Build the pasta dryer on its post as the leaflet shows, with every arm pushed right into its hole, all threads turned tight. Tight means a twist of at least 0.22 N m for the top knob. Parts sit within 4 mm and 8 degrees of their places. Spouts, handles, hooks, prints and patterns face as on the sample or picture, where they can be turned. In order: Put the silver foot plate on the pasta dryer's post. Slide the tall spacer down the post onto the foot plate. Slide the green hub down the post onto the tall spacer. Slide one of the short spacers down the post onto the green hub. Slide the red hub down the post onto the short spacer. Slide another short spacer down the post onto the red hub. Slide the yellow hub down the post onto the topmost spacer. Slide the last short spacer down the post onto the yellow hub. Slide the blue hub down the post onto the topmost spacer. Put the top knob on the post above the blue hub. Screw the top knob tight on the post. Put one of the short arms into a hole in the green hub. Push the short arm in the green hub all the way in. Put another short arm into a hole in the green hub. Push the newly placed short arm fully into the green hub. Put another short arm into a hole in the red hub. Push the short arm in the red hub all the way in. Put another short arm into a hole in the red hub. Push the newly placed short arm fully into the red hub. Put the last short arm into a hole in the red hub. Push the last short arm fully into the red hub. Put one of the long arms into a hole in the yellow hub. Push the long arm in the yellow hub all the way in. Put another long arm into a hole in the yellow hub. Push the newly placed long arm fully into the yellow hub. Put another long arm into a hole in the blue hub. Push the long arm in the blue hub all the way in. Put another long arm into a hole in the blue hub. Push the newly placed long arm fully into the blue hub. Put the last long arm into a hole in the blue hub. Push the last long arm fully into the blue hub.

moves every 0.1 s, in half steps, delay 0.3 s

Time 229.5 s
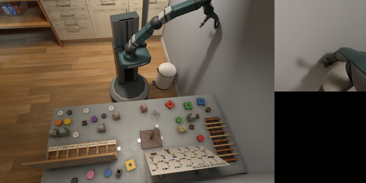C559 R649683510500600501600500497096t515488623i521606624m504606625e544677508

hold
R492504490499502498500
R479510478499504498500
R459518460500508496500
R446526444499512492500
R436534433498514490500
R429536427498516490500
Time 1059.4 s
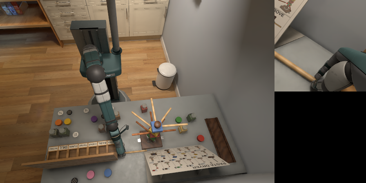C559 R486774288524596484511481402000t515537625i516556626m506544566e452654365

Rt500503499i501497499
Rt500499500i500501500
Rt500497500i500503500
Rt500495500i499505500
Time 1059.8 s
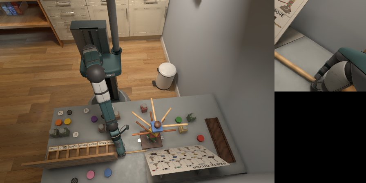C559 R486774288524596484511481402000t515537625i516555626m506544566e452654365

Rt500491500i499510500m500500502
Ri499509499m500500505
Rt500493500i499504500
Rm500500505
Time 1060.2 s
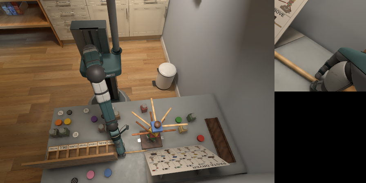C559 R486775288524596484511481402003t515534625i516559626m506544566e452654365

Rt500496500i500499500
hold
Rt500497500m500500502
hold
hold
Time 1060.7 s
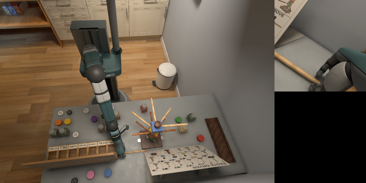C559 R486774288524596484511481402011t515528624i515565626m507543573e452654365

hold
R499490503t500499501
R498480507
R496474512t500502500
R495476515
R497484510
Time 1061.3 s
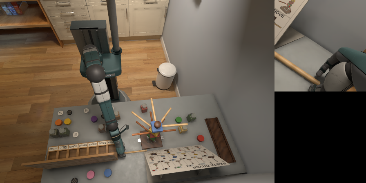C559 R486773288524596484511481402013t515526624i515565625m507543574e451653365

Rt500502500
R500500500t500501500
hold
hold
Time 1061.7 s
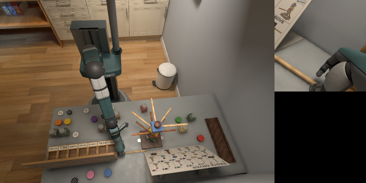C559 R485769290524596484511481403011t515528624i515565625m507543574e451649367

hold
Rt500499501i500502501
Rt499491502i499512502
Rt499476502i499526501
Rt500466499i500533498
Rt501468497i501529497
hold
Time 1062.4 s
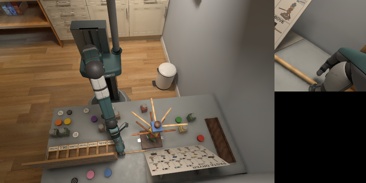C559 R485769290524596484511481402018t515524626i515572627m507543574e451649367

hold
hold
hold
hold
